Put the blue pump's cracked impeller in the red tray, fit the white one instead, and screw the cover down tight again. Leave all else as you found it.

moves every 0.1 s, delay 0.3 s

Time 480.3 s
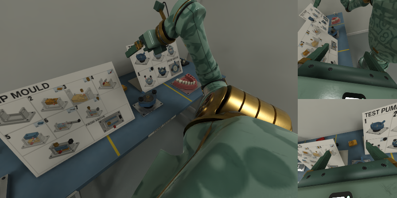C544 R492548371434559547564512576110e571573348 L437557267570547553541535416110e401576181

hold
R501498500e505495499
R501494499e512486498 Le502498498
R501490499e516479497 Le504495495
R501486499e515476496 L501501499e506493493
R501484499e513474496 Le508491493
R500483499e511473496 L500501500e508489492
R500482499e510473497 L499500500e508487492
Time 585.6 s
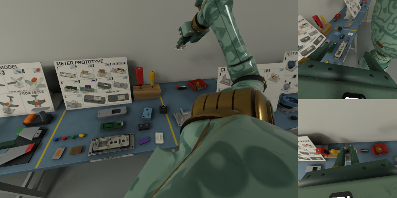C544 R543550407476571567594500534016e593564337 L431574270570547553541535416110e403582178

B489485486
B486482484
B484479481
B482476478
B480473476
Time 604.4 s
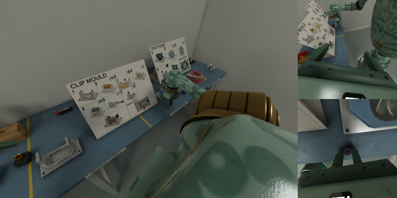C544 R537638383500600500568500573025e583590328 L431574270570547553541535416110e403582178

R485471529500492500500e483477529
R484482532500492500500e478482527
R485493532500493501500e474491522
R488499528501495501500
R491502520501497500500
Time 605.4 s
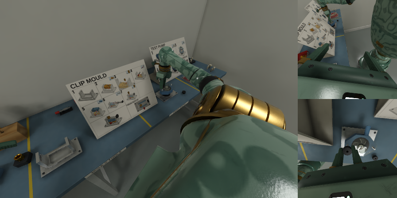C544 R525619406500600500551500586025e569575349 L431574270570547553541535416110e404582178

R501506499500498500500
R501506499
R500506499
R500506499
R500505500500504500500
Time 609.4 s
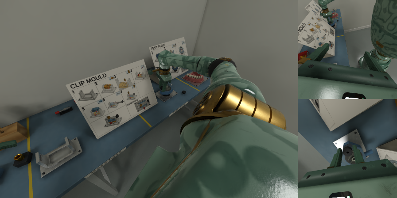C544 R525624406500600500459500591033e573557353 L431574270570547553541535416110e403582178

R500499500500443500500e499507499
R500500500500442500500
R500500499501442500500
R501499500501442499500
R501499500500443499500
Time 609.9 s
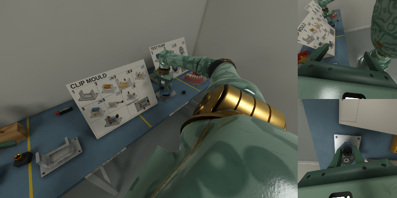C544 R525624406500600500410500544033e573559352 L431574270570547553541535416110e403582178

R500500500500442500500e498510499
R500500499500442500500
R500499499500442499500
R500499500501442499500
R500500500501442500500e498511498
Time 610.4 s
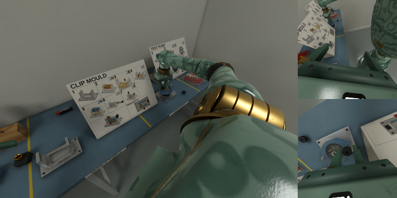C544 R525624406500600500420500440033e573562352 L431574270570547553541535416110e403582178

R500499500500442500500
R500499500500443500500
R500499500501442500500
R501500499501442499500e497511497
R501499499500442499500
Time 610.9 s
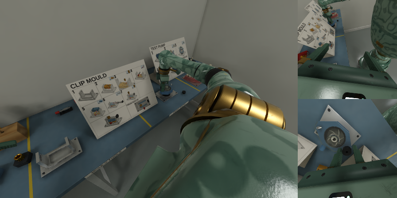C544 R525624406500600500517500401033e572567351 L431574270570547553541535416110e403582178

R500500500500442500500
R500500500501442500500
R500499500501442499500e496510498
R500499500500442499500
R500500500500442500500
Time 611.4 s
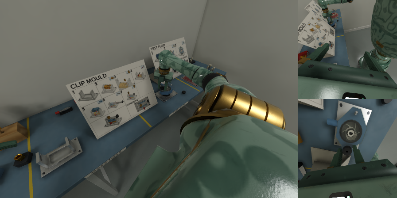C544 R525624406500600500595500470033e571572349 L431574270570547553541535416110e403582178

R500499500500442500500
R501500499500453500500e495509498
R501499500500473500500
R500500499500489500467
hold
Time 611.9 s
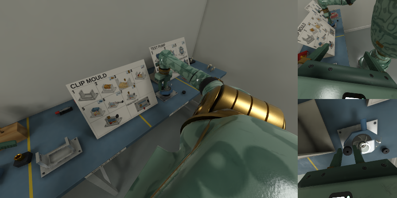C544 R525623406500600500570500571033e569576348 L431574270570547553541535416110e403582178

R500500499500499500500
hold
R500500499500514500500
R500500499500537500500
R500500499500553500500
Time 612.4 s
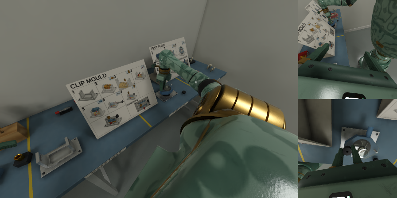C544 R525623406500600500549500587025e568577348 L431574270570547553541535416110e403582178

R500500499500559500500e504493502
R500500499500559500500
R500500499500559500500
R500500499500559500500
R500500499500558500500e503493501
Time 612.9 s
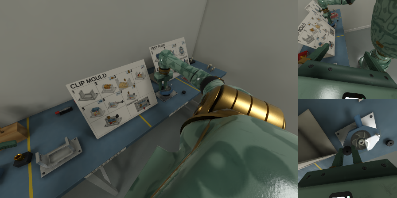C544 R525623406500600500594500535025e570574349 L431574270570547553541535416110e403582178

R500500499500559501500
R500500499500559501500
R500500499499558501500
R500500499500559501500e502493502
R500500499500559501500
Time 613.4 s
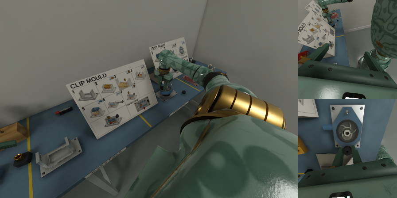C544 R525623406500600500573500431025e572569350 L431574270570547553541535416110e403582178

R500500499500558501500
R500500499500558501500
R500500498500559501500
R500500498500559501500
R500500498499558501500
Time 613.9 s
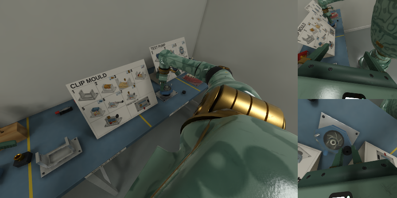C544 R525623406500600500471500404025e573564351 L432574270570547553541535416110e403582178

R500500498499558501500e499498501
R500500498499559501500
R500500498499558501500
R500500498499558501500
R499500498499559501500
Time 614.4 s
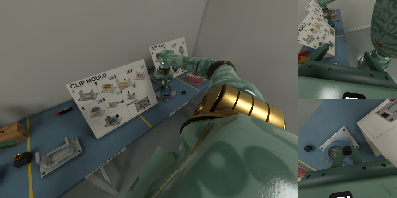C544 R525623406500600501401500484025e573560352 L432574270570547553541535416110e404582178

R499500498500559501500
R499500498500545501500
R499500498500522501500
hold
hold
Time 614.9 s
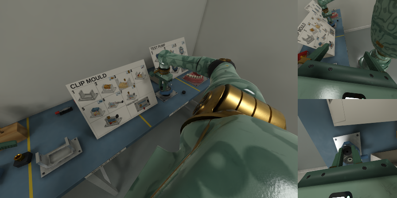C544 R525624406501600500442500581025e573558353 L431574270570547553541535415110e403582178

R499500498500499501510
R499500498500499501508
hold
hold
R500499501500496500500
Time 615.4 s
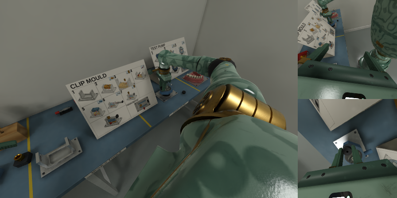C544 R525624405501600500459500591035e573557353 L431574270570547553541535416110e403582178

R500499500500476500500
R500500500500454500500
R501500500500444500500
R501500500500442500500e501506498
R500500499500442500500
